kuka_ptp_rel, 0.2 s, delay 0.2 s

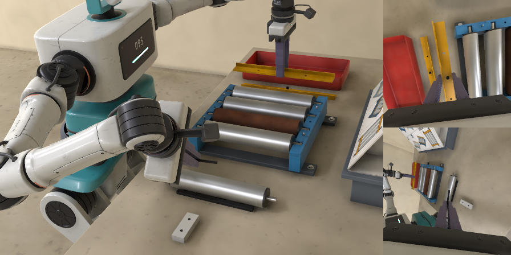R joints 64 77 -38 88 -51 104 -156, 400 -346 235, 0 71 -71, 0 -71 -71, 5. L joints 90 62 -79 99 92 -101 29, 460 345 113, 0 0 -100, -13 -99 0, 32. Torso joints 283. Base. Camera 677 -1054 755, -31 80 -51, 95 32 -8

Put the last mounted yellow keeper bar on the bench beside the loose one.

R: GRIP(0.4)
L: PTP_REL {A1 -3.72, A2 0.10, A3 -1.13, A4 0.05, A5 -2.42, A6 4.08, A7 -0.17}
L: GRIP(0.0)
